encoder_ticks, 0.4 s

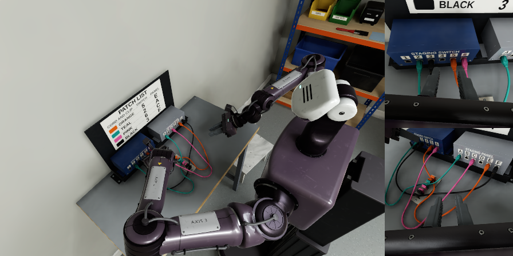R joints 100 72 -114 144 -25 -34 -77, 443 -90 158, 67 47 -57, 57 -82 0, 22. L joints 112 50 -124 112 -36 -28 -47, 612 172 130, 72 -13 -68, -17 -99 1, 31. Torso joints 728. Base. Camera 83 458 965, 43 -49 -76, -79 -61 -6
3187,2867,751,3683,1766,1656,1174,22,3322,2613,633,3318,1641,1729,1511,31,728,0,0,2048

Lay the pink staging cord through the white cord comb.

3146,2468,847,3612,1403,1455,1724,22,3330,2901,645,3406,1748,1856,1172,31,728,0,0,2048
